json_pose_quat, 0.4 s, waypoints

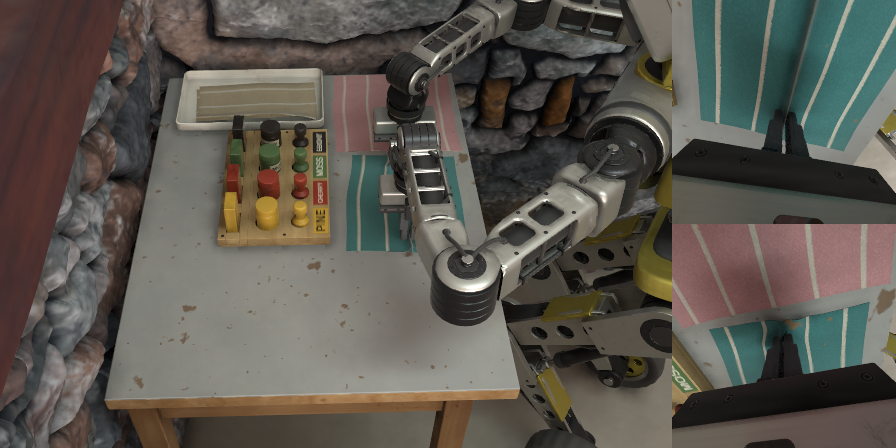R 426 139 13, 0 0 -100, -82 -57 0, 3. L 326 288 13, 0 0 -100, -83 -56 0, 6. Base. Camera -52 1102 1004, 37 -57 -74, -84 -54 0
{"right": {"position": [0.426, 0.139, 0.013], "rotation": [0.000, -0.885, 0.465, -0.002], "gripper": 0.003}, "left": {"position": [0.326, 0.288, 0.013], "rotation": [0.001, -0.883, 0.469, 0.000], "gripper": 0.006}, "base": [0.000, 0.000, 0.000]}

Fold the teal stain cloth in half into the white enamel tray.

{"right": {"position": [0.426, 0.139, 0.009], "rotation": [0.002, -0.885, 0.466, 0.001], "gripper": 0.005}, "left": {"position": [0.326, 0.288, 0.009], "rotation": [0.001, -0.884, 0.468, 0.000], "gripper": 0.001}}
